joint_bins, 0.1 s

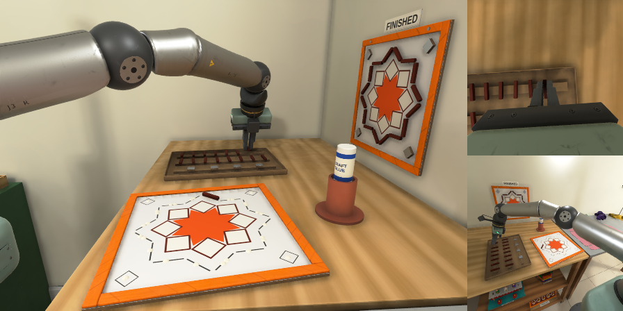R joints -34 70 28 35 -7 64 -53, 576 570 817, -4 40 -91, 99 10 0, 7. Torso joints 402. Base. Camera 492 -230 1024, 5 96 -29, 100 -5 -1

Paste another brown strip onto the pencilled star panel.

135 114 128 155 129 114 133 16 128 128 128 128
